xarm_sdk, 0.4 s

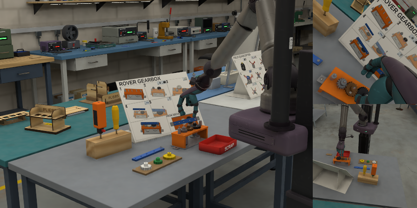R 587 -27 1020, 0 0 -100, 97 25 0, 47, tips 15 16 124, 24 77 125, 6 78 125, -10 40 66, -21 39 60. Base. Camera -861 1145 1523, 80 -55 -24, -57 -82 -2
arm.set_servo_cartesian([586.8, -26.5, 1020.4, 179.9, -0.1, 104.2])
arm.set_gripper_position(412)
arm.move_thumb(14.8, 16.1, 124.0)
arm.move_index(23.7, 77.3, 125.2)
arm.move_middle(6.4, 77.8, 125.1)
arm.move_ring(-10.0, 39.8, 66.2)
arm.move_little(-21.3, 39.2, 59.7)
base.move(0.0, 0.0, 0.0)

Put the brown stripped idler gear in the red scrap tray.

arm.set_servo_cartesian([586.9, -26.9, 1005.9, 179.9, -0.1, 104.2])
arm.set_gripper_position(309)
arm.move_thumb(14.8, 21.1, 124.0)
arm.move_index(23.7, 72.3, 125.2)
arm.move_middle(6.4, 67.8, 125.1)
arm.move_ring(-10.0, 40.0, 65.5)
arm.move_little(-21.0, 39.1, 59.7)
